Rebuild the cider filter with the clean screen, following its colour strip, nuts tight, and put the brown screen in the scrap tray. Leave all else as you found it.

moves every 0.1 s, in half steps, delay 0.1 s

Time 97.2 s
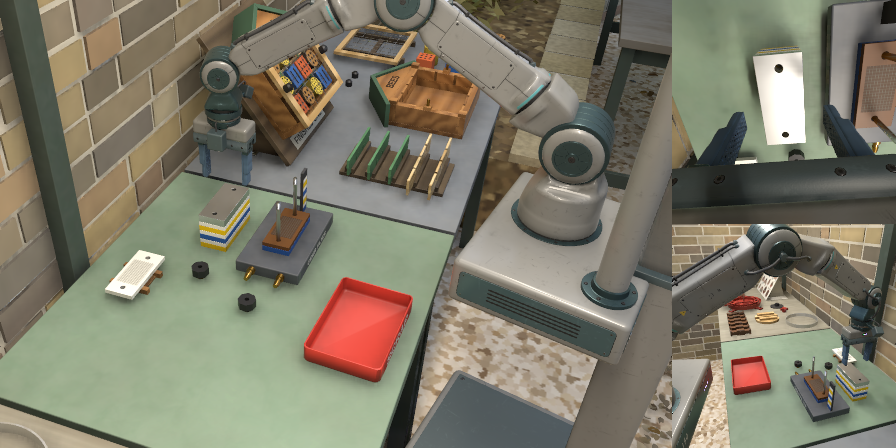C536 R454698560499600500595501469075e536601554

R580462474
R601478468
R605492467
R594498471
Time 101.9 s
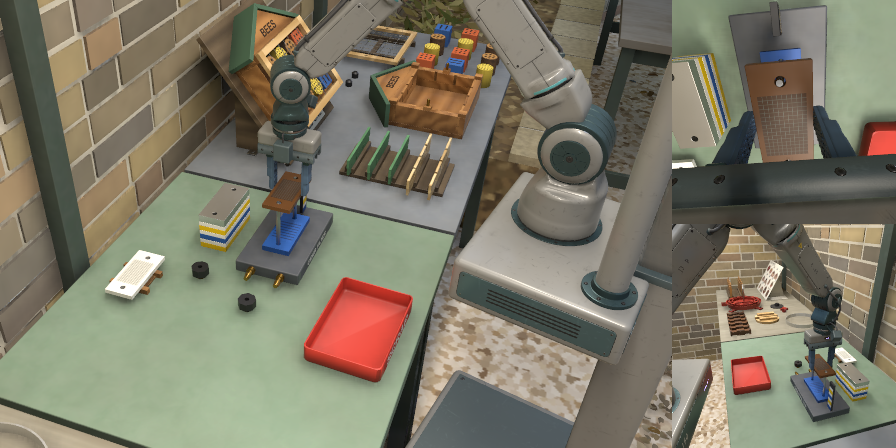C536 R485698550500600500595500469055e553582551

hold
hold
hold
hold
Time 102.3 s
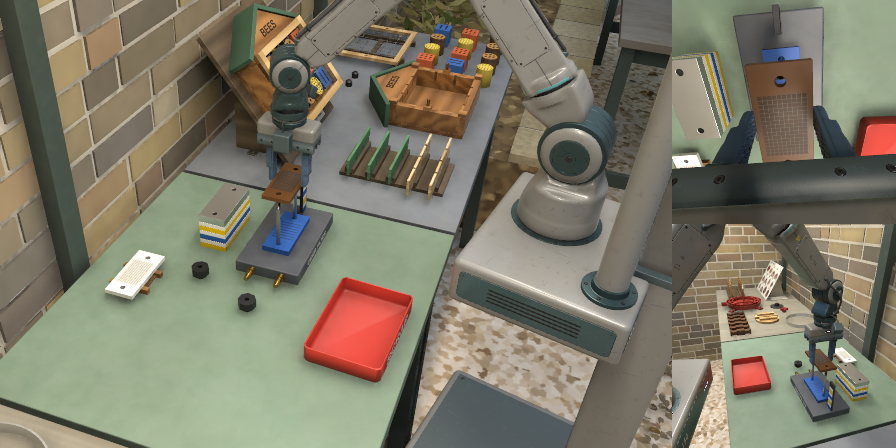C536 R485696550500600500595500469055e553582551

R511494483
R523488462
R537480437
R548476418500502500500
R557474406
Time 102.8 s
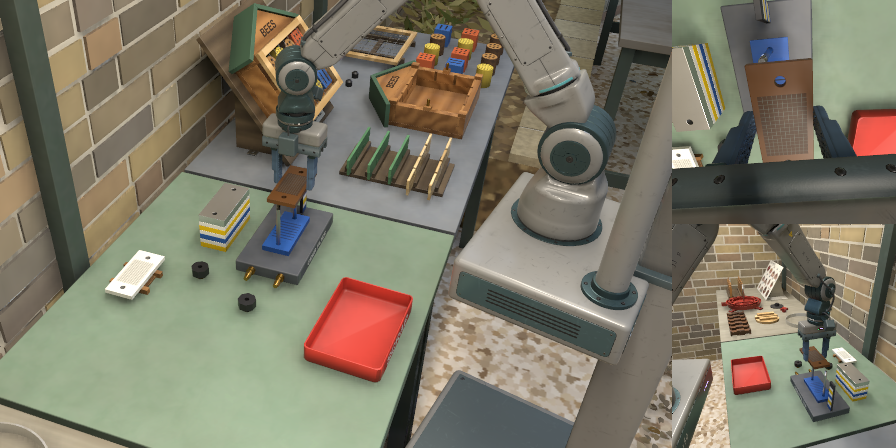C536 R488694544500600500595500469055e556578547

R562476399
R565482396500502498500
R563490394
R561500395500502498500
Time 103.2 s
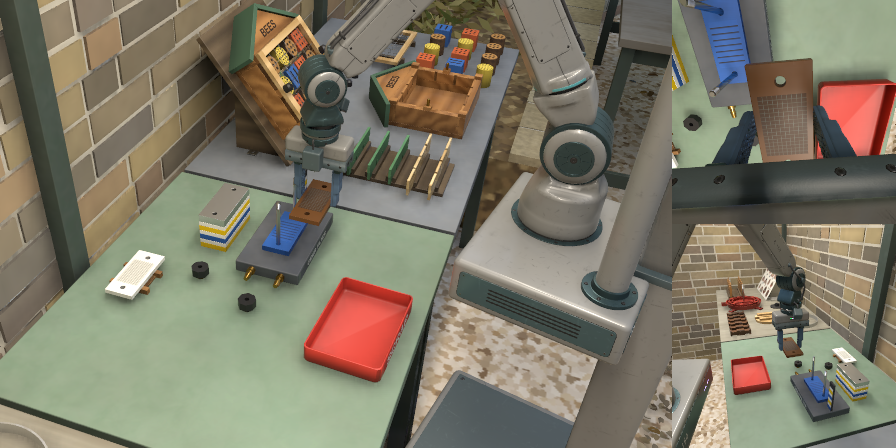C536 R500689524500600500595500468055e564571537

R562512399500502500500
R556534408500502500500
R549556422500502500500
R538582439
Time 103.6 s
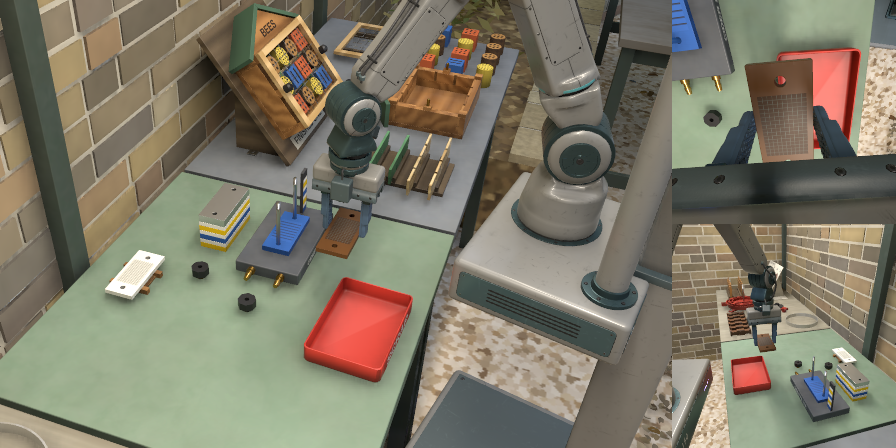C536 R512692503500600501594501466055e567569528

R528598451498502500500
R522610460
R518612470500502500500
R514604479500502500500
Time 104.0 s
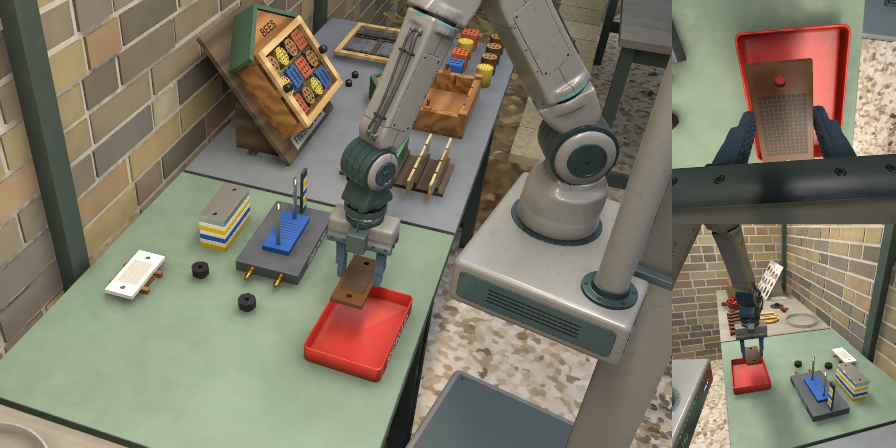C536 R518710493500600500594500465055e555576520

R508588488
R503564495
R502544500
R500528500
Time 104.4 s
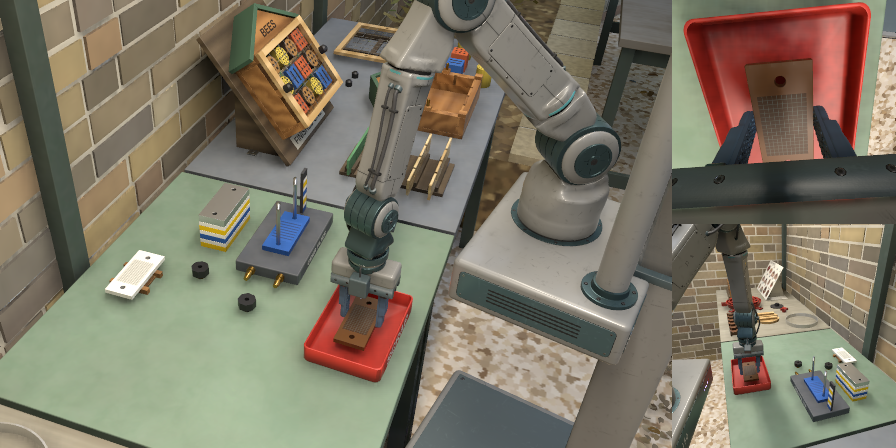C536 R520729490500600500593500464055e544587509

R500520502
R500510500
hold
hold
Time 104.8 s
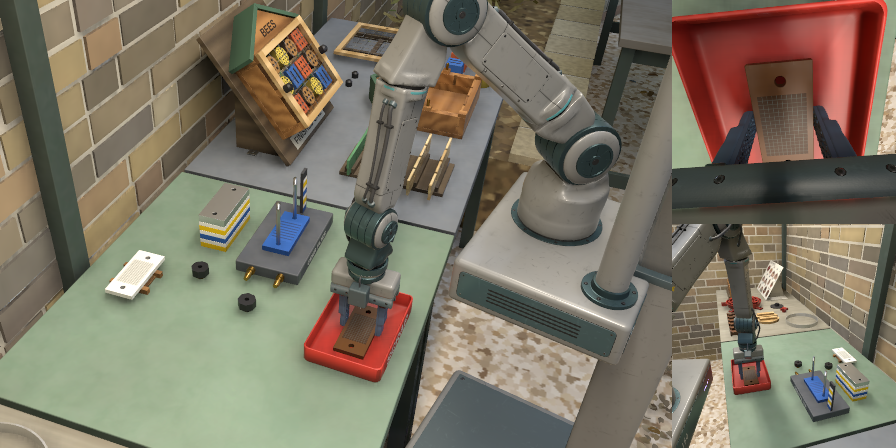C536 R520733490500600500593500464055e542590506

R500504500500500500510
hold
hold
hold
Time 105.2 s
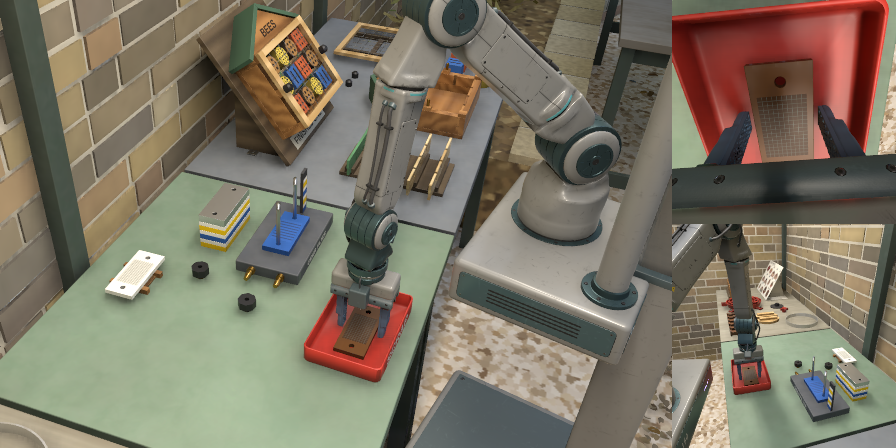C536 R520734490500600500593500464065e541591506

R500498502
hold
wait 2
R500476500
R500448502500500500510
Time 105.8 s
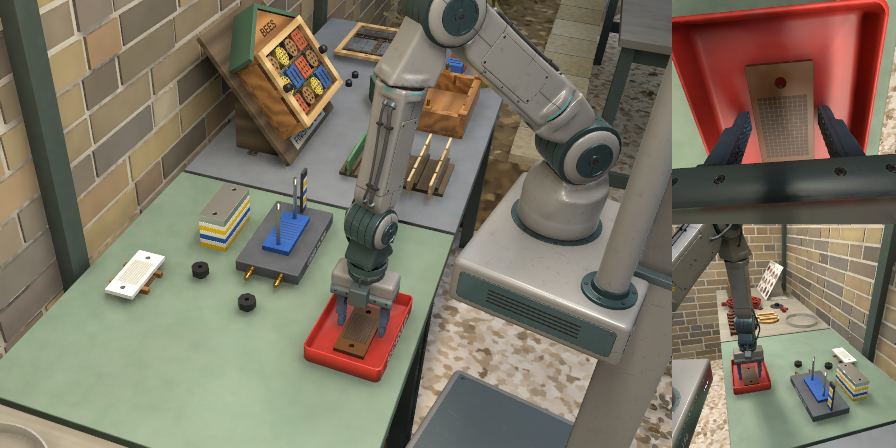C536 R520733490500600500593500464065e542590507

R498416509500504500500e551442544
R496396517500510500500e567432553
R489380525500516500500
R487374534500518500500
